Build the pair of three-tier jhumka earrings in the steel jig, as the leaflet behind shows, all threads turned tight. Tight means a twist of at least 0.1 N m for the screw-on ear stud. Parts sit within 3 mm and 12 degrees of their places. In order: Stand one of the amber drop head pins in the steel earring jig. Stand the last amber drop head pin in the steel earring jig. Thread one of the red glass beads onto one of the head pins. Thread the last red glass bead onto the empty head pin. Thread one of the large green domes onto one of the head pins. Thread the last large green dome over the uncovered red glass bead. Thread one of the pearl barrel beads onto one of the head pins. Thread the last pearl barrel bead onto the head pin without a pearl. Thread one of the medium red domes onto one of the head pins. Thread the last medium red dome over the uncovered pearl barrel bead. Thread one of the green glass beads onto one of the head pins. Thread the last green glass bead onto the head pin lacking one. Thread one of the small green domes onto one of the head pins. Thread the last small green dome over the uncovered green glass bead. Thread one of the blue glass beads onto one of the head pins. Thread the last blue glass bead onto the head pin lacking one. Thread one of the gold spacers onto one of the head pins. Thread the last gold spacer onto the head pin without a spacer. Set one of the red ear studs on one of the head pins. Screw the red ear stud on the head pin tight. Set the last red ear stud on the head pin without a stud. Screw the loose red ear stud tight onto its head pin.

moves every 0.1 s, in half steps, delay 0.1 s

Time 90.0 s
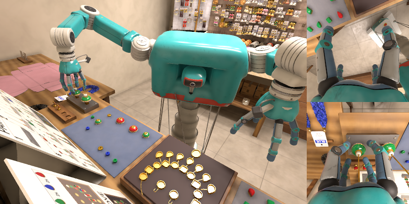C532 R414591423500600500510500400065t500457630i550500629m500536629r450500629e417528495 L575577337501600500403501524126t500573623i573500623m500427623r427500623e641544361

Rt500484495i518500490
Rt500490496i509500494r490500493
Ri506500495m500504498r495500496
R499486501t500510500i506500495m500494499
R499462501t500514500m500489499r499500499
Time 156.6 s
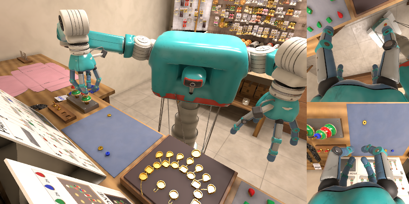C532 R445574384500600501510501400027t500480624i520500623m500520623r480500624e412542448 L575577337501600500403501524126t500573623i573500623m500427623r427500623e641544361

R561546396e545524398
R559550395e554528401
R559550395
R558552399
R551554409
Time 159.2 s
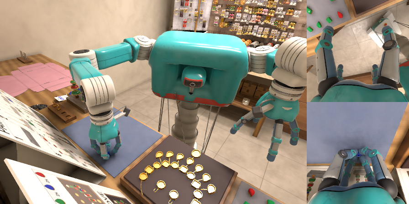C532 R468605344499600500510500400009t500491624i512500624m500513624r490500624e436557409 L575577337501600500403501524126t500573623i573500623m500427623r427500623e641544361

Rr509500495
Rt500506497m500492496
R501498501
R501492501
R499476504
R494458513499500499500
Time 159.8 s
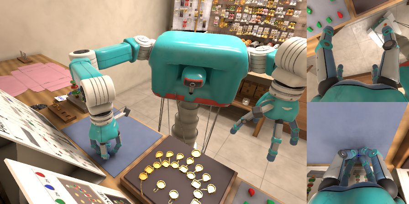C532 R468605344500600500510500400008t500491623i511500623m500512623r490500623e436557409 L575577337501600500403501524126t500573623i573500623m500427623r427500623e641544361

R475444540
R454434569e442462559
R440434588e433460575
R435436597
R435440600
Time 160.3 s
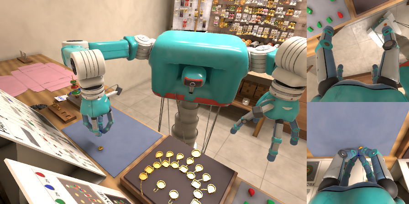C532 R459591356500600499510499400008t500491623i511500623m500512623r490500623e425549420 L575577337501600500403501524126t500573623i573500623m500427623r427500623e641544361

R433438599
R435440600
R435440600
R432450600
R431462605
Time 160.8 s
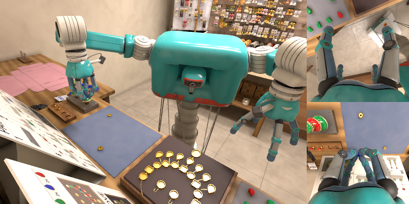C532 R441575383500600499510499400008t500491623i511500623m500512623r490500623e412541447 L575577337501600500403501524126t500573623i573500623m500427623r427500623e641544361

R428476607
R428488607
R430494606501500501500
R435496597
R450500574
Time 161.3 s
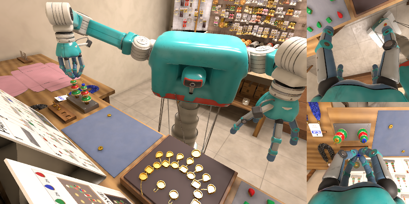C532 R421570411500600499510499400008t500491623i511500623m500512623r490500623e413532482 L575577337501600500403501524126t500573623i573500623m500427623r427500623e641544361

R470504546
R486506522
R495506506
hold
R501500501
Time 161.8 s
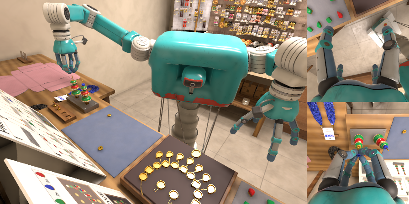C532 R414571423500600500510500400008t500491623i511500623m500512623r490500623e418526495 L575577337501600500403501524126t500573623i573500623m500427623r427500623e641544361

R501498501
hold
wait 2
R499500501
R497504503
R500506503
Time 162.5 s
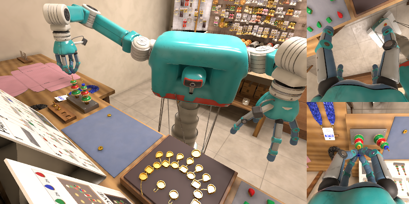C532 R414572423500600500510500400008t500491623i511500623m500512623r490500623e418526495 L575577337501600500403501524126t500573623i573500623m500427623r427500623e641544361

R501508501
R500508503
R499508501
R500496500
hold
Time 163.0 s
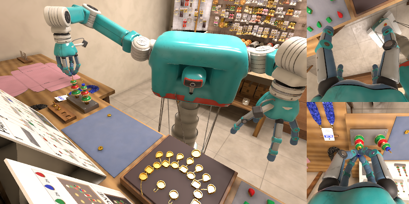C532 R414574423500600500510500400008t500491623i511500623m500512623r490500623e418526495 L575577337501600500403501524126t500573623i573500623m500427623r427500623e641544361

hold
hold
hold
R500498503
hold
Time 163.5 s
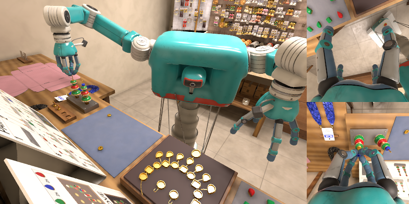C532 R413573423500600500510500400008t500491623i511500623m500512623r490500623e418526495 L575577337501600500403501524126t500573623i573500623m500427623r427500623e641544361

R500496503
R500494500
hold
R499498499
R499504501
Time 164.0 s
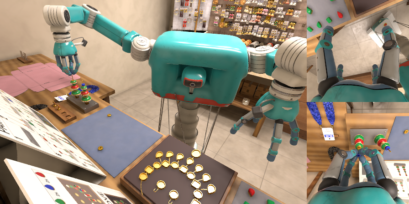C532 R413573423500600500510500400008t500491623i511500623m500512623r490500623e418526495 L575577337501600500403501524126t500573623i573500623m500427623r427500623e641544361

R499508501
R501508501
R501496501
Rt500507496i493501497
hold
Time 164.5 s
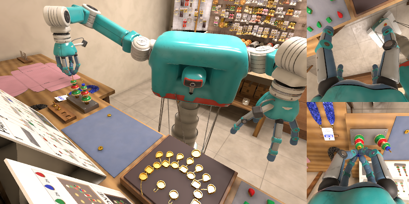C532 R413573423500600500510500400008t500491623i511500623m500512623r490500623e418526495 L575577337501600500403501524126t500573623i573500623m500427623r427500623e641544361

hold
hold
hold
hold
R500496500
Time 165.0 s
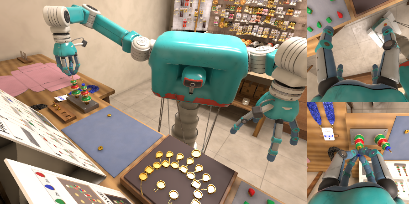C532 R413573422500600500510500400008t500491623i511500623m500512623r490500623e418526495 L575577337501600500403501524126t500573623i573500623m500427623r427500623e641544361

R500494503
R503496505
R505498507
R502504504
R501508501
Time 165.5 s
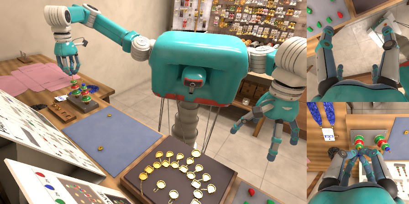C532 R414573423500600500510500400008t500491623i512500623m500512623r490500623e418526495 L575577337501600500403501524126t500573623i573500623m500427623r427500623e641544361

R500498500
R499496501
hold
hold
hold
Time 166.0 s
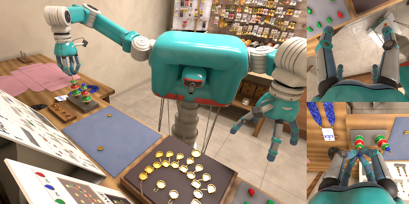C532 R414573423500600500510500400008t500491623i512500623m500512623r490500623e418526495 L575577337501600500403501524126t500573623i573500623m500427623r427500623e641544361

hold
hold
hold
R501496501
R500494500
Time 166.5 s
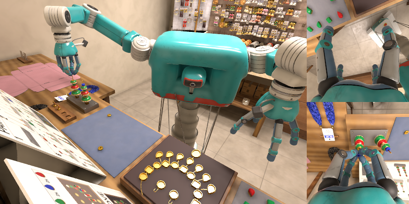C532 R414573423500600500510500400008t500491623i512500623m500512623r490500623e419526496 L575577337501600500403501524126t500573623i573500623m500427623r427500623e641544361

R500496497i492501496r509501496
R500500497
R501504499
R501508501
R501510501
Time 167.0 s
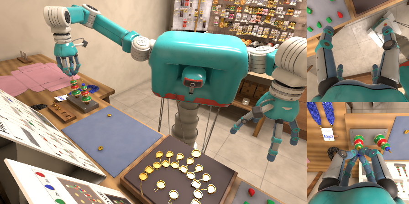C532 R414574422500600500510500400008t500491623i512500623m500512623r490500623e418526495 L575577337501600500403501524126t500573623i573500623m500427623r427500623e641544361

R500508503
R500508503
R501508501
R500510500
R499510501
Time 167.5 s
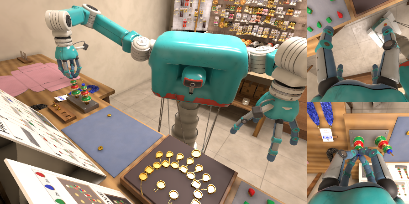C532 R414577422500600500510500400008t500491623i512500623m500512623r490500623e418526495 L575577337501600500403501524126t500573623i573500623m500427623r427500623e641544361

R500508503i492501496r509501495
R501504501
hold
Ri492501496r509501496
Rt500506497i492501496r509501496
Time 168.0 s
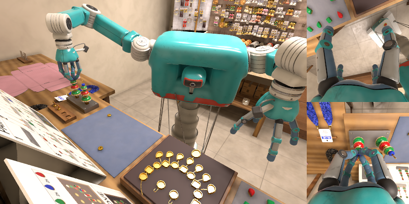C532 R414579422500600500510500400008t500491623i512500623m500512623r490500623e418526495 L575577337501600500403501524126t500573623i573500623m500427623r427500623e641544361

R500498503i495501498r505501498
Rt500502499i497501499m500496499r503501499
Rt500485505i518501505m500514505r478501506
Rt500466506i551500503m500529506r448500503
Rt500450503i578500488m500549503r428500492
